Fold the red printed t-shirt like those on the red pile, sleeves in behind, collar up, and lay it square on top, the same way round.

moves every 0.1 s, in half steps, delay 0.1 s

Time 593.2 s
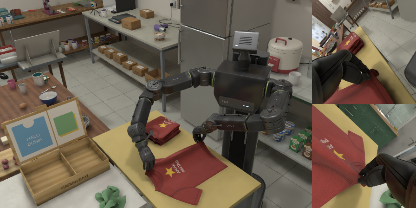C532 R478768534500600500552500415000t512531605i518543606m503543606r489538602l477540592e486706621 L547768585500600500567500425001t513471605i518457606m507457606r489461603l477460592e617698526

R503454501 L503456501e508476498
R504460500 L504462500e508480498
R504474500 L505474502e504486500
Le504496498
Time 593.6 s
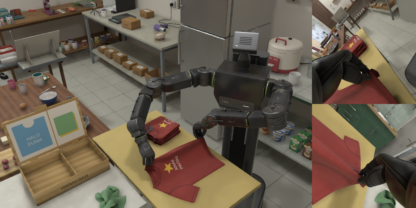C532 R478761534501600500552500415000t512531605i518543606m503543606r489538602l477540592e486703622 L547760585500600500567500425001t513471605i518457606m507457606r489461603l477460592e619693526

hold
hold
R503498501 L503500501
hold
hold
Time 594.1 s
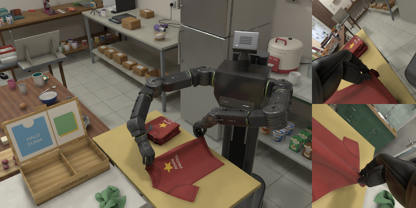C532 R478760534501600500552500415000t511531605i518542606m503543606r489538602l477540592e486702622 L547760585500600500566500425001t513471605i518457606m507457606r489461603l477460592e619693526

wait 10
Rr501496498
hold
hold
hold
hold
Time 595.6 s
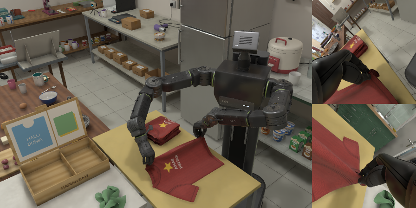C532 R478760534501600500552500415000t511531605i518542605m503543606r490534600l477540592e486702622 L547760585500600500566500425001t513471605i518457606m507457606r489461603l477460592e619693526

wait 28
R503488501 L503490501
R503478501 L503480501
R503470501 L503470501
R503466501 L503466501
R504460500 L504462500
